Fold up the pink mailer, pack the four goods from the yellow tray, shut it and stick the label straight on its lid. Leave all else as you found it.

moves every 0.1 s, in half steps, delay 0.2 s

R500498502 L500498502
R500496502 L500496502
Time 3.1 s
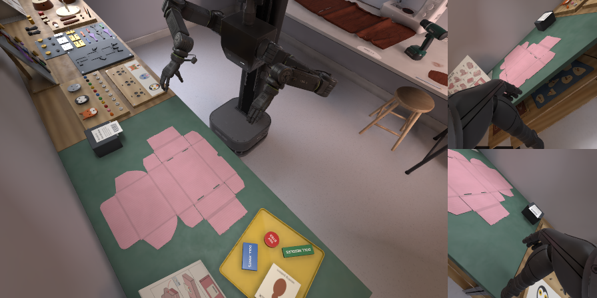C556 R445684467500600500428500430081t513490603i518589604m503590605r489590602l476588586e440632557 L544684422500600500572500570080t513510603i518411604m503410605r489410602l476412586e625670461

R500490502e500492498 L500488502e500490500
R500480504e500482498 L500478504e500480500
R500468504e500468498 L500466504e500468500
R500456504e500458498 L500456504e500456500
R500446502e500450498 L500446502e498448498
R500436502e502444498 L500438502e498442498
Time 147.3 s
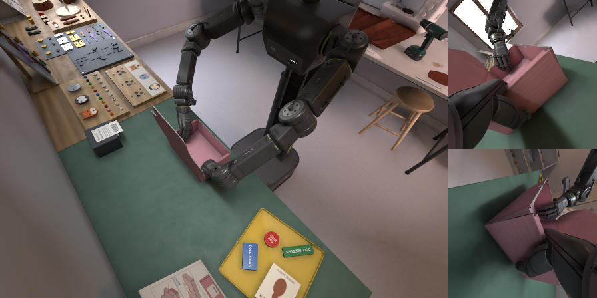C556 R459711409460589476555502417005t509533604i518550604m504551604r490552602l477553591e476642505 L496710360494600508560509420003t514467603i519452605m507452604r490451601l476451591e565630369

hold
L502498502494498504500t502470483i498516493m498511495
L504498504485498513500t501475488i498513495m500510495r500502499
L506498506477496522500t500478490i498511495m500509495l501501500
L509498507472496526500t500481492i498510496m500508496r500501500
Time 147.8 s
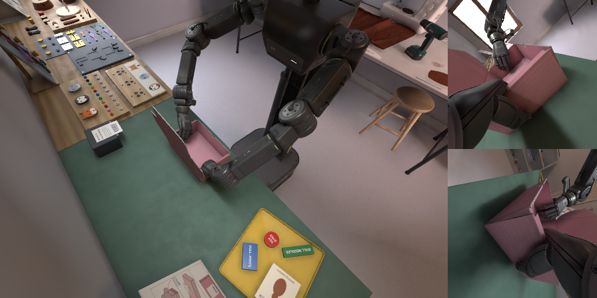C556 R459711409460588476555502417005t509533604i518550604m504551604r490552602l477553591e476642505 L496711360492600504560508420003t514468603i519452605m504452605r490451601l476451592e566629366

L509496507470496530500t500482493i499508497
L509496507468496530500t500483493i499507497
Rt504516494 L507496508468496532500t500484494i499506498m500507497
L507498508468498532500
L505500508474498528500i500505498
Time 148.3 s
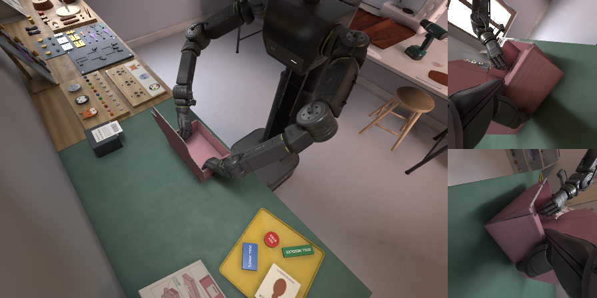C556 R460711409460588476555502417005t509533603i518550604m504551604r490552602l477553591e476642505 L497711361473595483561503421004t513469604i517452605m504452605r490451601l477451592e577622358

L504504506t499484493
L502510504m500506496l500501500
L502514504
R500504502m500496498r500497499 L502520504t498484494i499504499
L502522504496502506500t497484494l500501500
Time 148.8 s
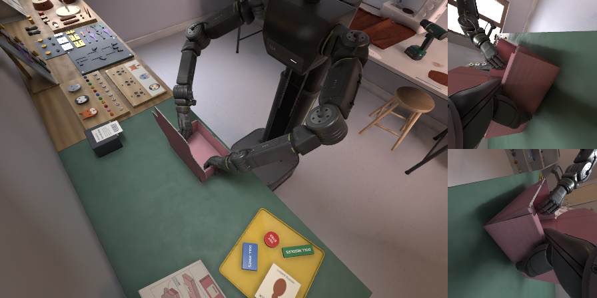C556 R460711409460588475555502417005t509533604i518550604m504551604r490552602l477553591e476642505 L497711361465590473562501422005t514470604i518452604m504453604r490452601l477452592e581622356

L504524504t500483493i500507497m499503499
hold
Li500506498l500501499
hold
hold
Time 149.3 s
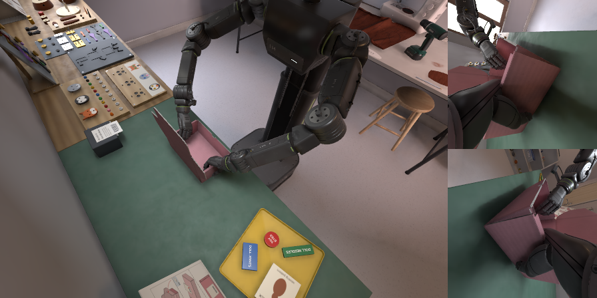C556 R460711409460588476555502417005t509533604i518550604m504551604r490552602l477553591e476642504 L497711361465590473563500422005t514470604i518453604m503452604r490452601l477453592e580622356

R500506502498494500500 L502518502
R500512502498490500500t504514495i500497499 L502514502t500484494
R500516502498486500500m500496499 L502510502t500485494i500505498
R500520504498486500500t504514495m500497499r500498499 L502506502
R500526506498484502500t505515494m500498500 L502506502
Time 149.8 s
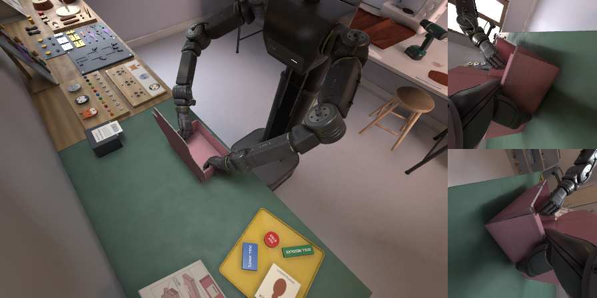C556 R460711409461588475558502419005t509532604i518550604m504551604r490551602l477553591e476642504 L497711361465590472562500422005t514470604i518453605m503452604r490452601l477453591e580622356

R500530506498484502500i500498499r500499500 L502506502t500486495
R500530506496486500500
hold
Rt505515495
Rr500499500
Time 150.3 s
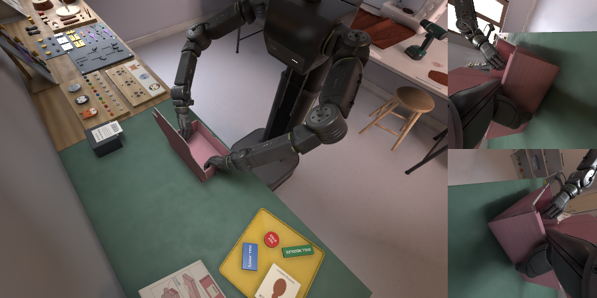C556 R460711408462589474563504423006t509531604i518549603m504550604r490550602l477553591e476642502 L497711361465589472562500422005t515470604i518452605m503452605r490452601l477453591e580622356

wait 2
R499522508t502508498i500499500 L500504502t499493498i500503499m500501500l500500501
R498518506492492499500t500501500i500501500m500500501 L502500502498500504500t499500500i500501500m500501500l499500500
R498512506t500499500m500501500r500501500l500501500 L502498504t500501500i500499500m500499500r500499500l500499500
R498506506490492499500t500499500i500502500m500502500r500503500l500502500 L504492504498498504500t500501500i500498500m500498500r500498500
R498500506490492499500t500499499i500502500m500503499r500504500l500503500 L504482504t500502500i500498500m500497500r500497500l500497500
R500492506t500498499i500503500m500504500r500504500l500504500 L504468504t500503500i500497500m500497500r500496500l500496500
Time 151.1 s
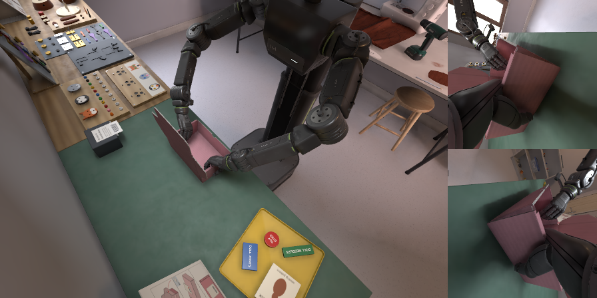C556 R460711408463589473564503423009t509528605i518550603m504550604r490550602l477554591e476643503 L497710361464589471563500422008t515472605i518451605m503451605r490451601l477452592e581621356

R500478506492494499500t502489499i500510501m500509500r500509500l500509500 L504448504506500498500t499508500i500491500m500492500r500491501l500489500
R502460504496496496500t503489500i500510502m500508501l500507500 L509430509513500489500t499509500i499487500m500491500r500490501l500490500
R504434504505498488500t503492500 L515418513519500479500t498507500i499492500m500492500l500491500
R508412505515498479500i500502501 L521414517522500474500l500494500
R511402509522500470500 L527416518528494474500i500501500
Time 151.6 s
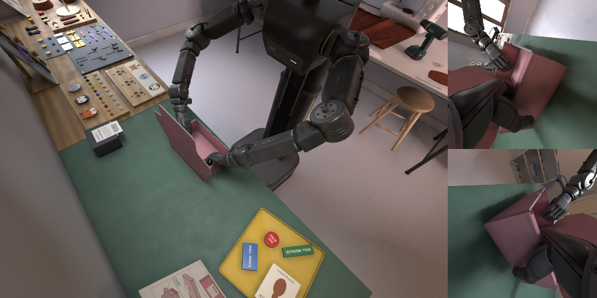C556 R460707409466589469567500425029t511519604i518560605m504559604r490560602l477563591e475641505 L498702362467591474563501423027t514480605i518439605m503442605r490441602l477441592e581610354

R513400515524504466500t500500501 L533422520531488478500
R520412523520514463500 L535434518531480482500e530454492
R522424531512524463500 L537446518529474488500
R525440536506532466500 L539456515530470494500
R525452540500536468500e496474554 L539462513528468496500
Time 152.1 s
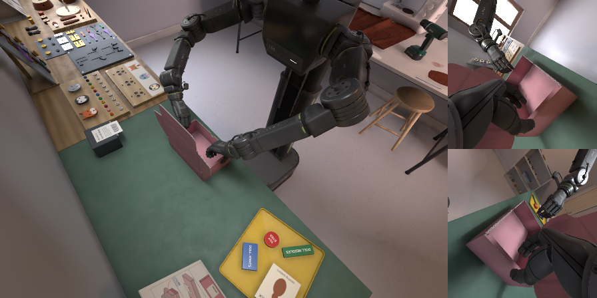C556 R463689412485597483563496422031t512517605i518561605m504560605r490561602l477563591e471631507 L504686366482598491569506428030t513482605i518439605m503439605r490439602l477437592e585596353

R525462542498538468500e500480560 L539468513526466498500
R523468541496536470500 L535472512524468498500
R518476529497526478500 L525480510518478499500
L515490507510488499500
hold
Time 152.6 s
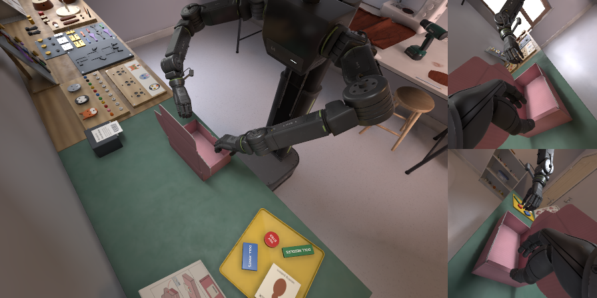C556 R467680419502599484541485410031t512517605i518561605m504560605r490561602l477563591e471627517 L511679369485599505583516447030t513482605i518439605m503439605r490439602l477437592e594593351

hold
hold
hold
hold
R502500502
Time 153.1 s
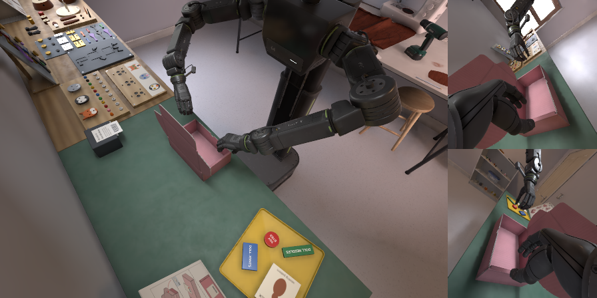C556 R469678421506598483535482408031t512517605i518561605m504560605r490561602l477563591e471627520 L513678370485598509586518452030t513482605i518439605m503439605r490439602l477437592e596593350

R500502502 L502500500
hold
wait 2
R473478510500512500500 L523512478502500502500
R443458518502526500500 L541526455502502504500
R422444525502534502500 L556534438502502504500
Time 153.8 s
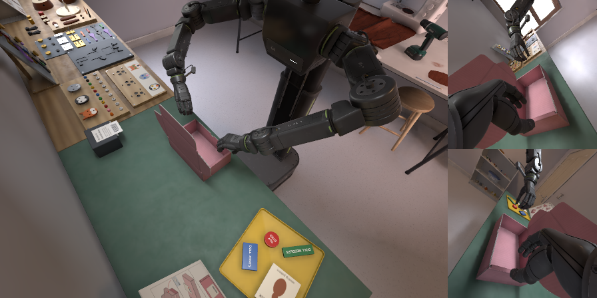C556 R468679421506598483535482408031t512517605i518561605m504560605r490561602l477563591e471627520 L513678370485598509586518452030t513482605i518439605m503439605r490439602l477437592e596593350

R416440528502538502500 L562536434e565552490
R414438530500538500500 L566534435e564554492
R412436532500538500500e499478514 L568532435e564552496
R414436534498538500500e499468518 L570530437498500496500e556542502
R420442533500538500500 L568530441
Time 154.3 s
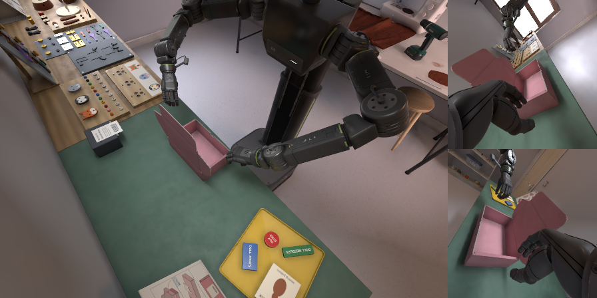C556 R452667426502599483511483402031t512517605i518561605m504560605r490561602l477563591e471620526 L524685357483598510585520451030t513482605i518439605m503439605r490439602l477437592e611604348

R443456524 L549520461498500496500
R471476514500514500500 L527510480
hold
hold
hold
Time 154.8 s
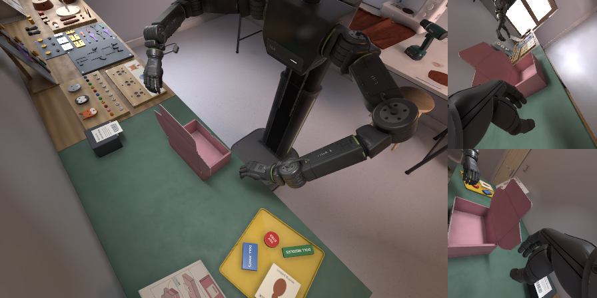C556 R439658431499599483492483402031t512517605i518561605m504560605r490561602l477563591e471616529 L535690348485598509585518451030t513482605i518439605m503439605r490439602l477437592e618608348

hold
hold
L502498500
R502490500e500492496 L502490500e496492500
R502474500e500476496 L502472502e496476500
R502454502e500456498 L502454502e496456500
